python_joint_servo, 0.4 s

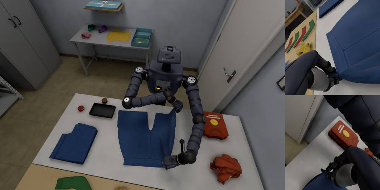R joints 87 4 -82 120 81 -63 18, 253 157 936, 0 0 -100, -17 99 0, 0, tips 15 38 124, 22 51 126, 2 50 125, -12 47 122, -28 49 109. L joints 74 20 -51 46 86 -81 -56, 688 139 881, 0 0 -100, -28 96 0, 1, tips 14 -36 125, 21 -52 126, 5 -52 126, -12 -47 122, -27 -49 109. Torso joints 598. Base. Camera 943 7 1908, -61 -14 -78, -24 97 2
right.servo_j([1.520, 0.073, -1.423, 2.096, 1.409, -1.099, 0.314])
right.gripper.move(0.000)
right.move_thumb(0.015, 0.038, 0.124)
right.move_index(0.022, 0.051, 0.126)
right.move_middle(0.002, 0.050, 0.125)
right.move_ring(-0.012, 0.047, 0.122)
right.move_little(-0.028, 0.049, 0.109)
left.servo_j([1.295, 0.342, -0.899, 0.803, 1.506, -1.405, -0.972])
left.gripper.move(0.001)
left.move_thumb(0.014, -0.036, 0.125)
left.move_index(0.021, -0.052, 0.126)
left.move_middle(0.005, -0.052, 0.126)
left.move_ring(-0.012, -0.047, 0.122)
left.move_little(-0.027, -0.049, 0.109)
torso.move(0.598)
base.move(0.000, 0.000, 0.000)

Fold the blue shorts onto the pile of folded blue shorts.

right.servo_j([1.548, 0.213, -1.317, 2.184, 1.535, -1.133, 0.262])
right.move_thumb(0.019, 0.072, 0.107)
right.move_index(0.018, 0.030, 0.115)
right.move_middle(0.005, 0.040, 0.121)
right.move_ring(-0.012, 0.048, 0.122)
left.servo_j([1.337, 0.294, -0.901, 0.775, 1.492, -1.412, -0.931])
left.gripper.move(0.000)
left.move_thumb(0.020, -0.075, 0.106)
left.move_index(0.019, -0.031, 0.116)
left.move_middle(0.005, -0.042, 0.121)
